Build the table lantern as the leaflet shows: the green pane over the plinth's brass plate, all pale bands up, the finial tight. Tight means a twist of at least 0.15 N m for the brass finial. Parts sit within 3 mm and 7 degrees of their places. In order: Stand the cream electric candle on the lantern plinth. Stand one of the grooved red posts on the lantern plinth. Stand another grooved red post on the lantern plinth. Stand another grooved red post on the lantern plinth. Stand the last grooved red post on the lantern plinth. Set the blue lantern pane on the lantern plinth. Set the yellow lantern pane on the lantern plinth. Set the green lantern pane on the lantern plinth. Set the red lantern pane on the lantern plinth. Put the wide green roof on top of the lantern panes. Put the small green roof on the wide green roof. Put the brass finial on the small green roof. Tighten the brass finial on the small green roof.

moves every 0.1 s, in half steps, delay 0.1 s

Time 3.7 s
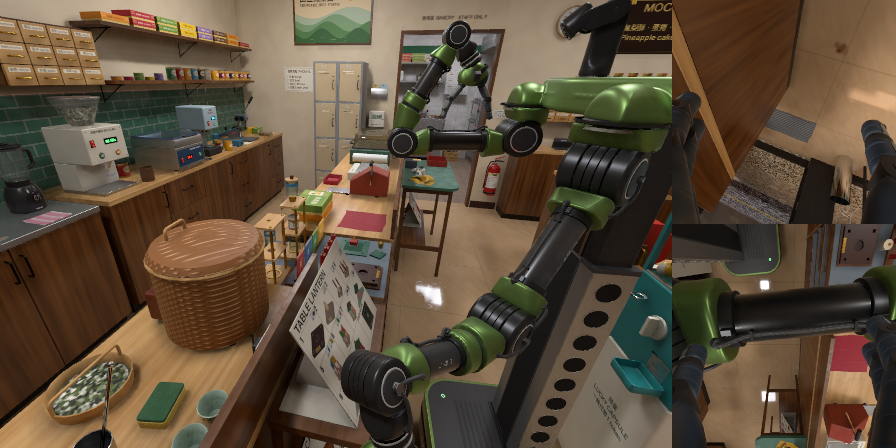C526 R607525522500600500401500513126t500425646i512574647m488574647e558549529 L509651307462588470592533481126t500575645i512426647m488426647e585614373

R504446503e500450500 L501442502e497444499
R504446503e500450500 L503446501e497446499
R504446503e500450500 L503446501e497446499
R504448503e500452500 L503446501e497446499
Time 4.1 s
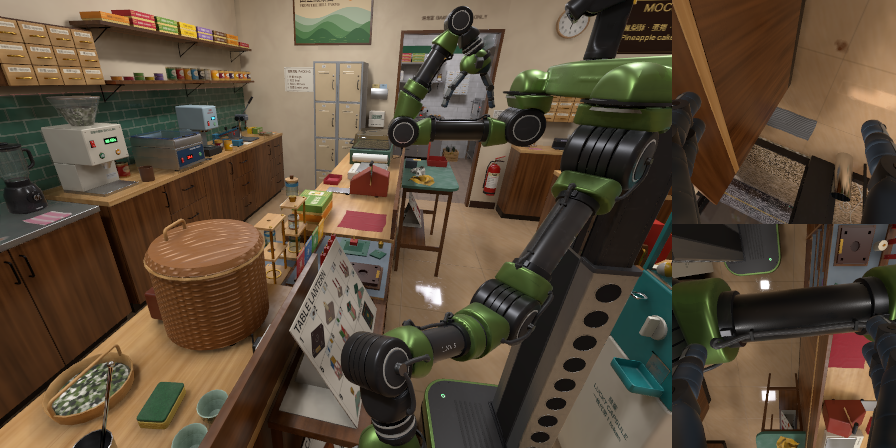C526 R607516522500600500401500513126t500425646i512574647m488574647e558541529 L509642307462588470592533481126t500575645i512426647m488426647e585605373

R504448503e500452500 L504446503e497446499
R504448503e500452500 L504444503e497446499
R504448503e500454500 L504446503e498446501
R504452503e500456500 L501448502e498446501
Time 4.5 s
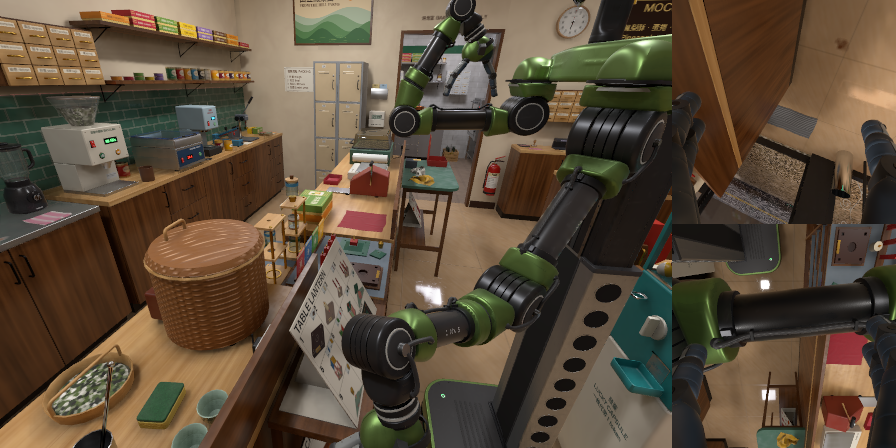C526 R607508522500600500401500513126t500425646i512574647m488574647e558532529 L509634307462588470592533481126t500575645i512426647m488426647e585597373

R504456503e501462502 L501454502e498446501
R504464503e503468501 L501462502e498450501
R504472503 L504470503e498462501
R504482503 L504480503e498476501
